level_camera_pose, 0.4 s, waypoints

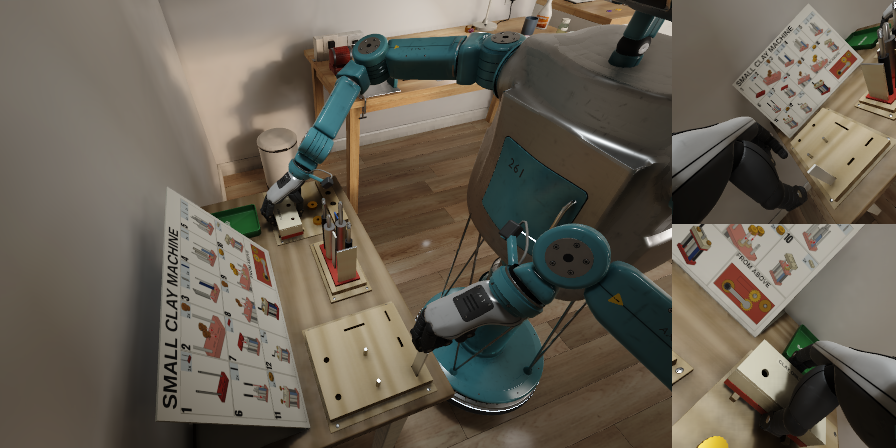R -157 640 640, 0 100 1, -95 0 -32, 53, tips 15 12 124, 24 80 125, 7 80 125. L 143 485 215, 0 100 0, 98 0 22, 30, tips 15 -15 125, 15 -76 126, 6 -44 74. Base. Camera 667, -2 72 69, 100 3 0
R461660410500600501405500468053t500500500i500500500m500500500 L536621304500600500598500522030t500500500i500500500m500500500 B500500500

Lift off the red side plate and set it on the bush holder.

R461660410500600501405500468038t503534492i498483497m499483496 L533626306499600500595501532020t500493500i500508500m501500500
